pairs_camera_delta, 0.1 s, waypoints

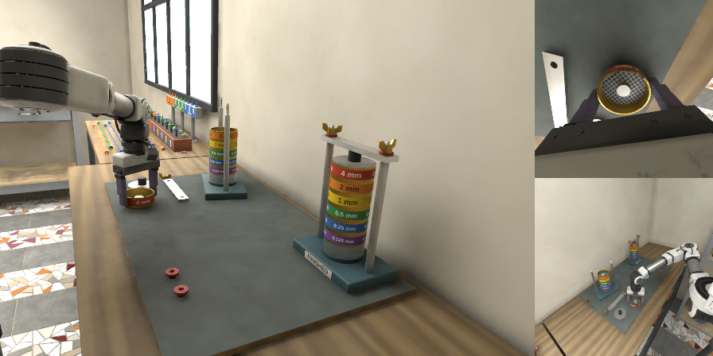R -340 47 1000, -5 95 31, -55 23 -80, 84. Base. Camera 1264, 5 -95 -30

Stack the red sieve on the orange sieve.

position x=+0 y=+0 z=+0 rotation rx=-0.1 ry=+0.1 rz=-0.1 grip=-30 | base forward=+0 left=+0 turn_left=+0.0
